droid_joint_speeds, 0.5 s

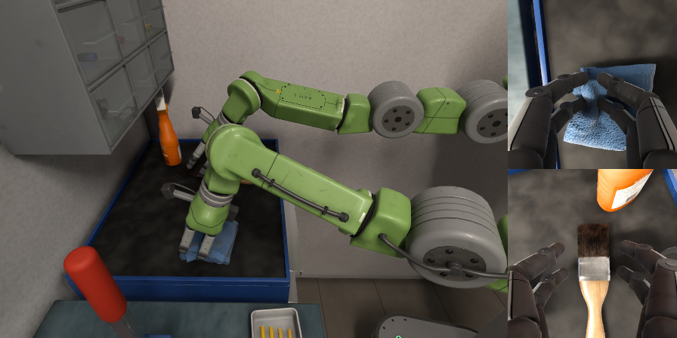R joints -4 59 18 24 153 79 -105, 845 -163 53, 56 -3 -83, -5 -100 1, 64, tips 18 -40 147, 18 39 146, -18 40 147, -18 -40 146. L joints -11 47 30 29 142 102 -105, 764 90 34, 37 4 -93, 10 -99 0, 9, tips 18 12 147, 18 -12 147, -18 -14 147, -18 14 147. Torso joints 639. Camera 561 414 502, 18 -77 -61, -98 -22 -1

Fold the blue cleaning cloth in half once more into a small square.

[0.00, 0.00, 0.00, 0.00, 0.00, 0.00, 0.00, 0.49, 0.000, 0.000, 0.000, 0.000, 0.000, 0.000, 0.000, 0.000, 0.000, 0.000, 0.000, 0.000, 0.00, 0.01, -0.01, -0.01, 0.00, 0.00, 0.01, 1.00, 0.000, -0.018, -0.001, 0.000, 0.017, -0.001, 0.000, 0.011, 0.000, 0.000, -0.013, -0.001, 0.000]
